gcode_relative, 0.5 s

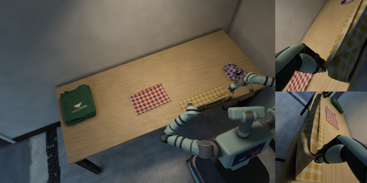R 458 -251 931, 2 -1 -100, 44 90 0, 0, tips 13 36 105, 19 41 105, 4 39 105. L 455 145 946, 4 -2 -100, -91 42 -5, 0, tips 7 -37 104, 18 -38 104, 2 -42 107. Base. Camera -62 658 2394, 50 -12 -86, -38 -92 -9

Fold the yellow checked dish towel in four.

T1 G91 G1 X-2.8 Y0.0 Z1.4 A0.0 B-0.2 C0.0 S0.0
T2 G91 G1 X-3.0 Y0.5 Z1.1 A0.0 B-0.2 C0.0 S0.0
M100 (base) -0.4 0.0 0.0
